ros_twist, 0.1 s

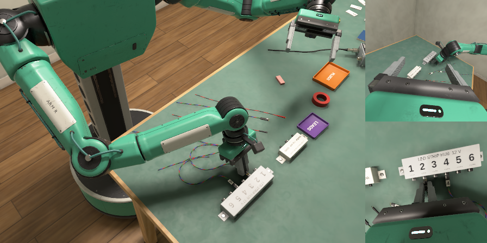R 625 152 19, 36 6 -93, 16 -99 0, 9. L 537 426 275, 58 -74 -34, -77 -63 6, 110. Camera 913 -260 840, -51 35 -78, 56 83 0

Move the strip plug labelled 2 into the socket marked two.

right_twist: {linear: {x: 0.016, y: 0.002, z: -0.001}, angular: {x: 0.00, y: 0.00, z: 0.00}}
right_gripper: {position: 0.000}
left_twist: {linear: {x: 0.000, y: 0.000, z: 0.000}, angular: {x: 0.00, y: 0.00, z: 0.00}}
left_gripper: {position: 0.110}
